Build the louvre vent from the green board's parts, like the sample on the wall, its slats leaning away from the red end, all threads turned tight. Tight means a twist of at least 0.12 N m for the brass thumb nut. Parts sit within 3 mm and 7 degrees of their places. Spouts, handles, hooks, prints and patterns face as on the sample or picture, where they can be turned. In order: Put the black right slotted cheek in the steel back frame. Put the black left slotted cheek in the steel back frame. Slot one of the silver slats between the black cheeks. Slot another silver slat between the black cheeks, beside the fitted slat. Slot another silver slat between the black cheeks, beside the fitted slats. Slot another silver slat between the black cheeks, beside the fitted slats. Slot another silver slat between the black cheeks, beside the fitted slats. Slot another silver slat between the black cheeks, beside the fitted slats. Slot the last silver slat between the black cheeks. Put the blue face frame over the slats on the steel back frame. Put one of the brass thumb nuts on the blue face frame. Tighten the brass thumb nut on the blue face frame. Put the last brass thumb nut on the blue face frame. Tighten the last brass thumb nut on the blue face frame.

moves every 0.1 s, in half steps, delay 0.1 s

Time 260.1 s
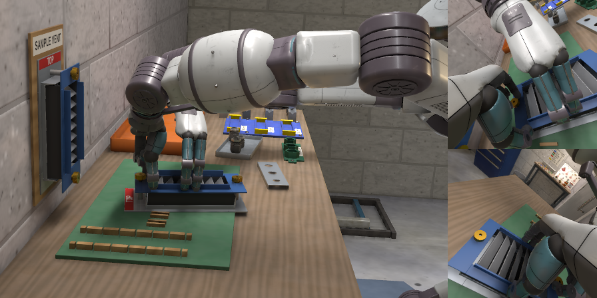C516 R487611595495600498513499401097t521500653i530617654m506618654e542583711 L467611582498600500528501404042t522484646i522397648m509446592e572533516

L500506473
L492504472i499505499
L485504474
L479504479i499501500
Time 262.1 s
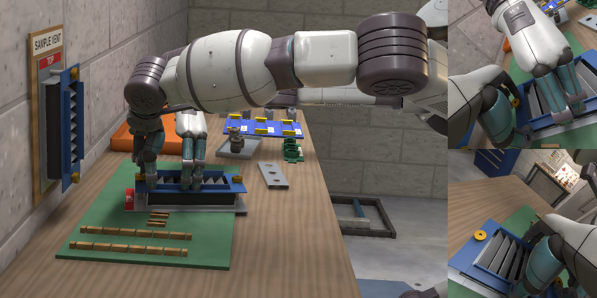C516 R487611595495600498513499401097t521500653i530617654m506618654e542583711 L466611583498600500528501404042t522484646i522396648m509446592e571533517

L505506476i500508499
L501506472i499508499
L494504471
L485504474e501512493
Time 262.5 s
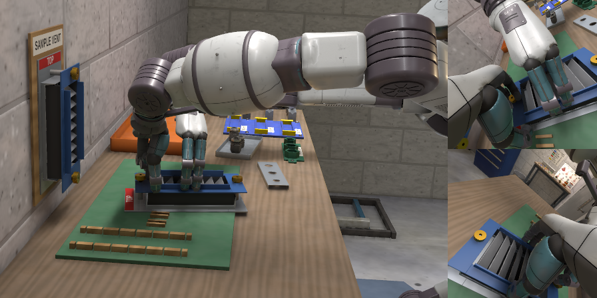C516 R487611595495600498513499401097t521500653i530617654m506618654e542583712 L467611578498600500528501404038t522484646i522404647m509446592e573534514

L480504480i499499500
L475504486i499497500
L471502496i499496500
L472504505
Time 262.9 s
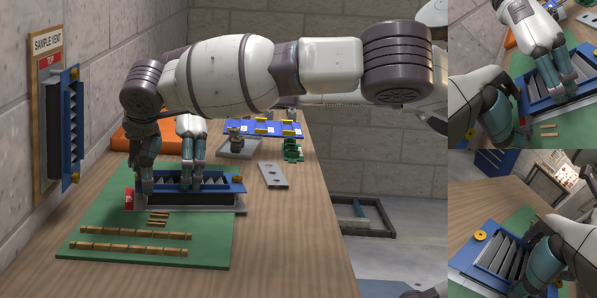C516 R487611595495600498513499401097t521500653i530617654m506618654e542583712 L462611576498600500528501404039t522484646i522402647m509446592e571536516

L477504514
L483504520
L489504522
L495504524i499496501
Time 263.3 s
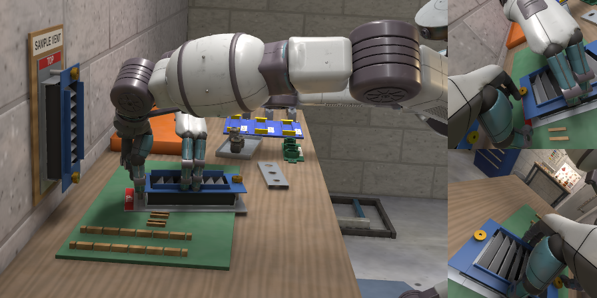C516 R487611595496600499513499401097t522500653i530617654m506618654e542583712 L458611579498600500529501404039t522484646i522403647m509446592e568537520

L502504523
L510504522i499496501
L515506516i500499500
L519506511i500502500
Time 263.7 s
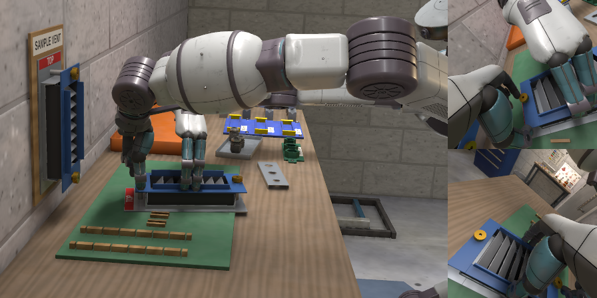C516 R487611595495600499513499401097t522500653i530617654m506618654e542583712 L460611584498600500529501404042t522484646i521396648m509446592e568535521

L520506504i501504500
L520506499i501505500
L518504489i501506499
L515504486i501507499
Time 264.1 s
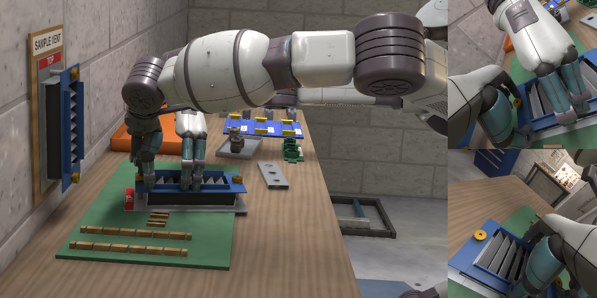C516 R487611595495600499513499401097t522500653i530617654m506618654e542583712 L464611584498600500528501404043t522484646i522395648m509446592e570533518

L508506488i500508499
Li500508499
Li500508500
L495504493
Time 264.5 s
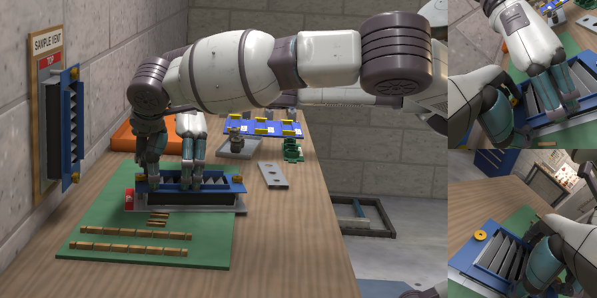C516 R487611595495600498513499401097t521500653i530617654m506618654e542583712 L466611583498600500528501404039t522484646i523402647m509446592e571533517

Li499504500
Li498502500
hold
Li497500500
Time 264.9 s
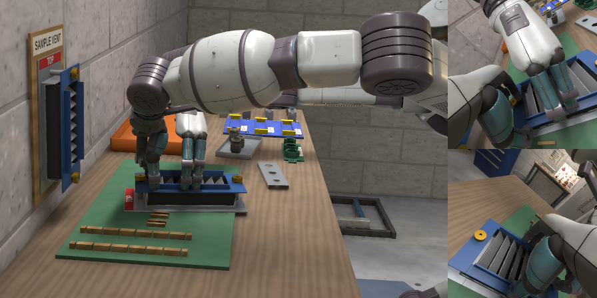C516 R487611595495600498513499401097t521500653i530617654m506618654e542583712 L466611583498600500527501404038t522484646i523404647m509446592e572533517

L495506490i497499500
L498506485500496500500e508504488
L497506476i498498500e507508485
L492508472
L485506471498496499500
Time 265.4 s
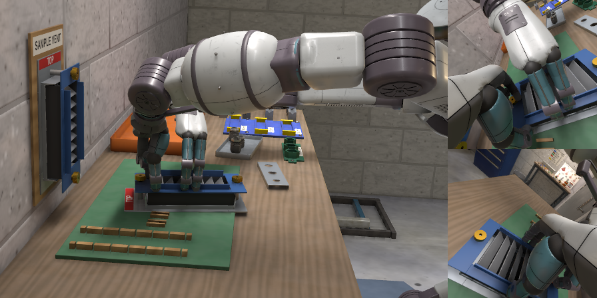C516 R487611595495600498513499401097t521500653i530617654m506618654e542583712 L467611580498600500528501404039t522483646i522403647m509446592e573535514

L477506475i497498500
L475506486
L473506492500498500500i497497499
L472506502
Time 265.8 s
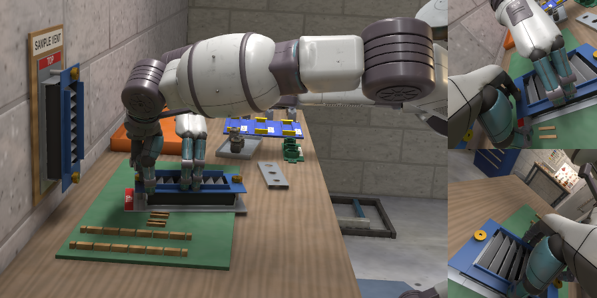C516 R487611595495600498513499401097t521500653i530617654m506618654e542583712 L463611576499600500529501404039t522483646i522402647m509446592e571536516

L474506512i497497499
L480504517i497497500
L487504521i497496500
L493502523
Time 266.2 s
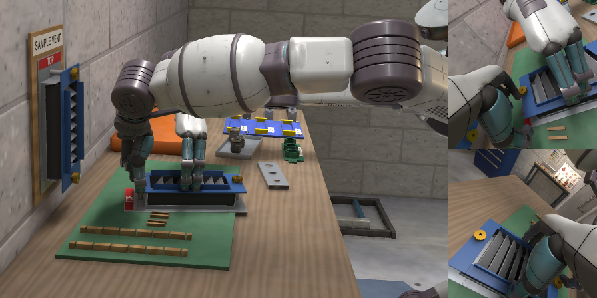C516 R487611595495600499513499401097t522500653i530617654m506618654e542583712 L458612579499600500530501405040t522484646i522401647m509446592e567537520

L499502523i497497500
L506504521
L511504518i498501500
L515502513i498502500
